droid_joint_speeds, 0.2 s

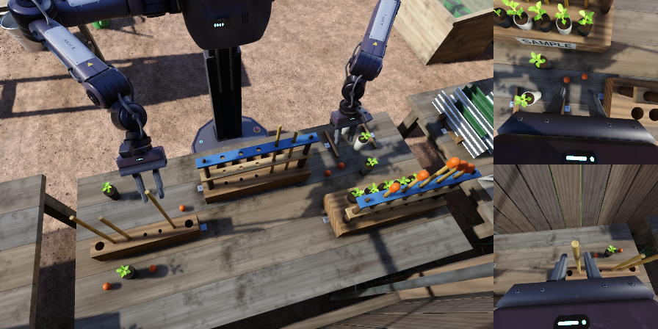R joints 119 70 -122 109 -44 -19 -58, 614 -331 1092, 71 0 -71, 0 -100 0, 31. L joints 102 69 -125 110 -50 -16 -54, 490 328 920, 34 0 -94, 0 -100 0, 41. Torso joints 790. Base. Camera 943 -172 1780, -46 13 -88, 26 97 1

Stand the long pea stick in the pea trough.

[-0.25, -0.23, -0.04, -0.29, 0.29, 0.02, -0.06, 0.71, 0.01, 0.02, 0.00, 0.02, 0.00, -0.01, 0.00, 0.62, 0.000, 0.000, 0.000, 0.00]
